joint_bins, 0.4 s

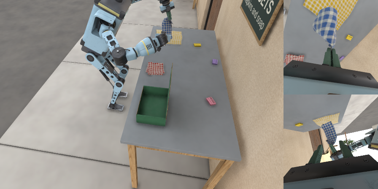R joints 94 60 -56 98 137 -65 -62, 516 -195 250, 2 93 -37, -100 2 0, 54. L joints 135 22 -83 95 87 -95 2, 548 65 281, 34 0 -94, 89 33 32, 3. Torso joints 386. Base. Camera 554 -1558 973, -11 69 -71, 99 15 0

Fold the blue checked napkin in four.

140 136 120 132 102 106 142 113 111 140 124 142 124 134 130 10 128 128 128 128
